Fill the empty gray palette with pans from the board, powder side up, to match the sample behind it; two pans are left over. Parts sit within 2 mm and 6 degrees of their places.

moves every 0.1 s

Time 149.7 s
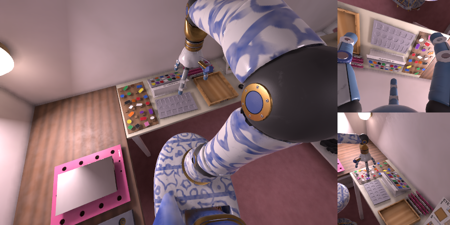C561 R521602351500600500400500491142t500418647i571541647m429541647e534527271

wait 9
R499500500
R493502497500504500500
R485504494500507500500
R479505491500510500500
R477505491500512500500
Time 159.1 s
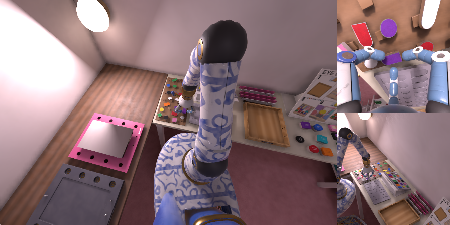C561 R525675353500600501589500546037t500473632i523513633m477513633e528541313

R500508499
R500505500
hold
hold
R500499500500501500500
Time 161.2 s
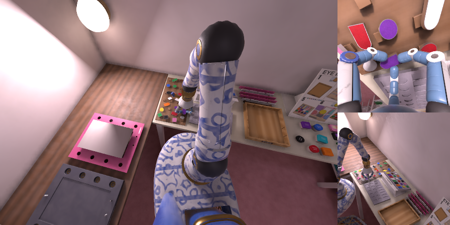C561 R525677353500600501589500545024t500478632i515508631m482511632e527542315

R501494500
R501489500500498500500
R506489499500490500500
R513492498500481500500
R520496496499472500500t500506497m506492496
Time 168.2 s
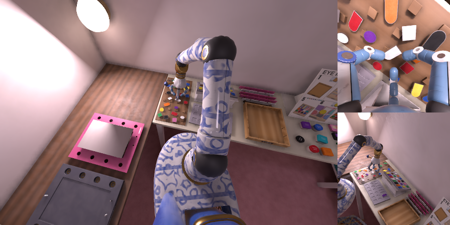C561 R515671377494595471515530594037t500473632i523513632m477513633e537560335

hold
R500508497
R499515495502500500500
R499516496
R499512497
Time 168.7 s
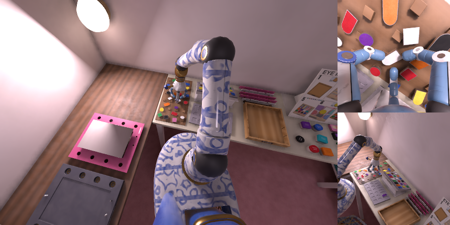C561 R515677375494596472515528595037t500473632i523513632m477513633e537561335

R500507498
hold
hold
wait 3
Rt500504500i498499500m503498500
Rt500506500i496498500m504497500
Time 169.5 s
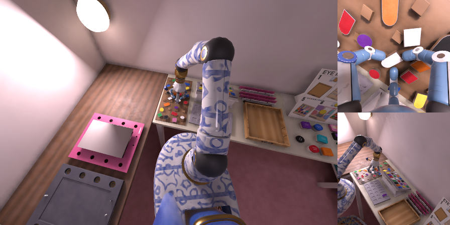C561 R515678375494596473515528595034t500476632i522513632m478513633e537561336

Rm504497500
Rt500503500i496498500m504498500
Rt500498500i496498500m501500500
Rt500500499i498499499m503498498
Rt500502498i496498498m505497497
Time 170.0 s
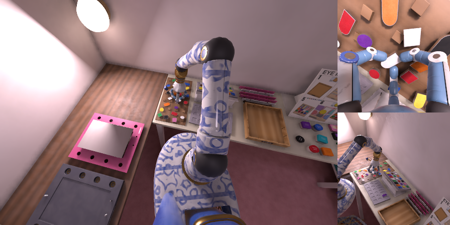C561 R515678375494596473515528595027t500477632i517510632m482511632e537561336

Ri497498497m505497497
Rt500504498i497498498m505496497
hold
hold
Rt500505498i497498499
Rm505495497
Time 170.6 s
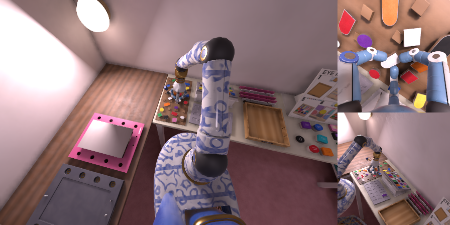C561 R515678375494596473515528595025t500478632i516510631m483511632e537561336

hold
hold
hold
R500499500t500505497
R500494502m505494496
R500488502500498501500
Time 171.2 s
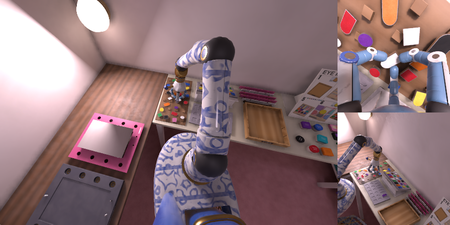C561 R515676375494596472515528595025t500478632i516510631m482511632e537561335

R502486498502491503500m506494496
R503487493504483504500
R506490483505476505500t500506496i496497498
R511494474506470506500m506493495
R519497466506467507500
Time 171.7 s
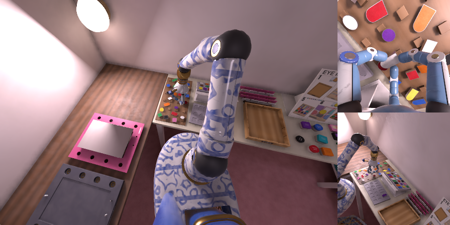C561 R519671367496598480472518594025t500478632i515509631m482511632e541552328

R526498463506467506500t500506497i497498499
R533499466506467505500
R537500470505467504500e526486474
R542500476505466504500e528489476
R545499482505466503500e526492477
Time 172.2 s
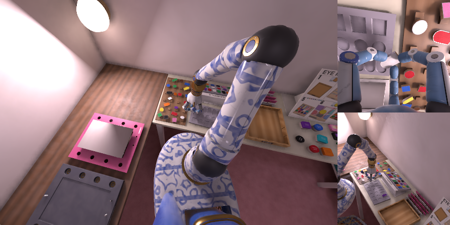C561 R538671351497599489420504560024t500478632i515509632m482511632e554543313

R547500488505467502500
R548500492505466501500
R548501496506466501500
R547503499505467500500
R542507501504472499500
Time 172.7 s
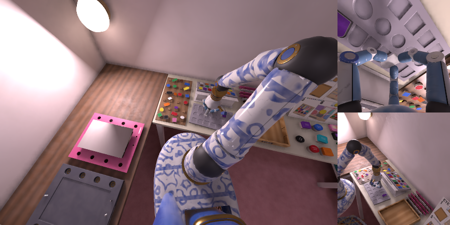C561 R564672349498600498400498503024t500478632i515509632m482511632e569543303

R534509501503479499500i498500499m506492495
R524508501502488499500
R516505501501496499500
R508503501
R503501501
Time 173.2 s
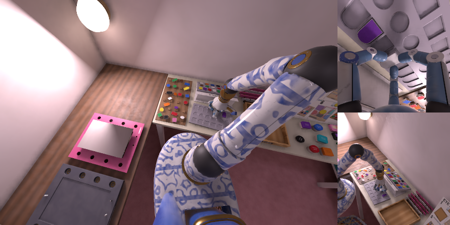C561 R574675349499600500401499487024t500478632i515509632m482511632e577546301

hold
hold
Ri500501500m505492496
Rt500505498i501501501m504494497
Rt500505497
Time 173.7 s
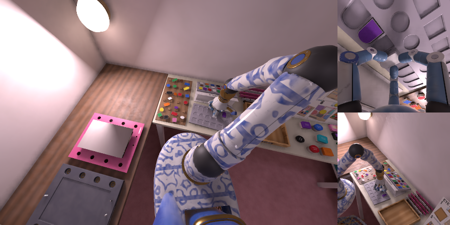C561 R574675349500600501401500487025t500478633i515510632m482511633e576546301

R499499500t500503498i500499499m503496498
hold
Ri500499499
Ri501500500
Rt500504498i499499499
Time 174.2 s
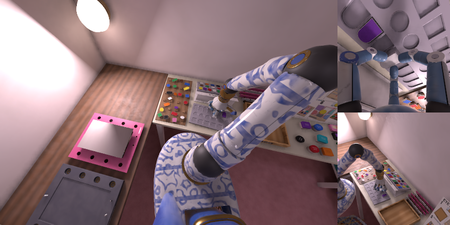C561 R574675349500600501401500487025t500478632i516509631m482511633e576546301

R500502499500499500500i500500499
R500505498500498500500t500503499
R500506498500498501500t500504498i500500501m504495497
R500506499t500503498m503496497
R500504500
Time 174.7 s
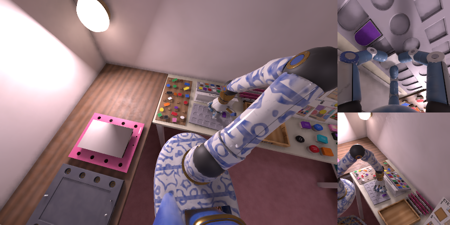C561 R574677349499600500401499485025t500478632i516509631m482511633e577547302

Ri500500499
Rt500504498m503495497
Ri499500499m504495497
Rm503495498
Rt500502499m502498499
R500499500t500500499i501500500m501500500
Rt500499500m499501500
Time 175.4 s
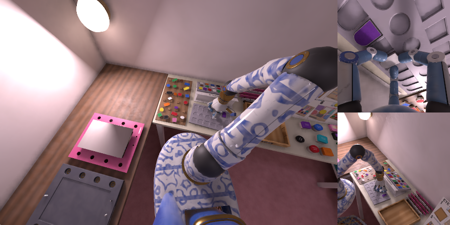C561 R574677349499600501401499485025t500478632i516509631m482511633e578547303

Rt500498500i502501500m498501500
Rt500497500i503502500m497501500
Rt500498500i504502501
Ri503502501
R500499500t500497500i506504501m495502500
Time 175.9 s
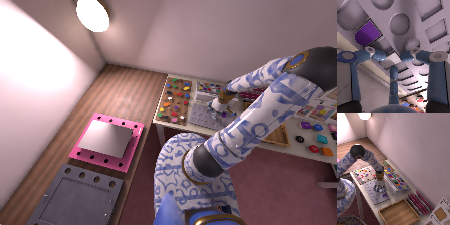C561 R574677349499600501401499485031t500475632i519511631m480512633e578547302

R500497500t500494500i507504501m493503500
R500495500
R500492500
R496490500m499501500
R490489501
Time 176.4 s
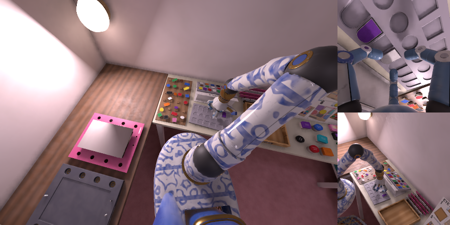C561 R573674349499600501401499485045t500469632i526515632m473515633e576545300

R481492504501499501500
R471496506
R462499508500499501500
R456499510500499502500
R453500511
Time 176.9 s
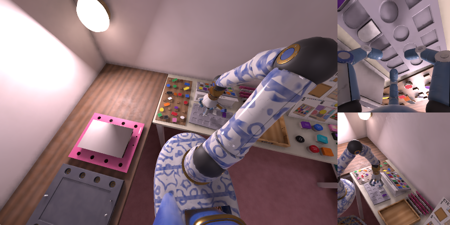C561 R556672352497600501401497484046t500469632i526515632m473515633e569543304

R453500512500499502500
R453500515
R453500518
R454500521500499502500e487509521
R457500524501499502500e489512521
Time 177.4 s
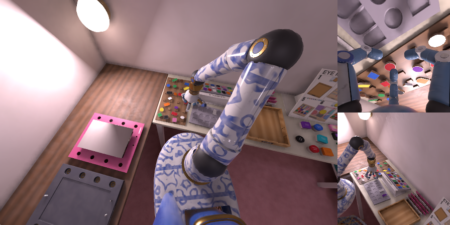C561 R530672361495600501402495482046t500469632i526515632m473515633e559546316

R460500528501499502500e487513523
R462499531501499502500
R466500535
R469500539501499502500
R474501539
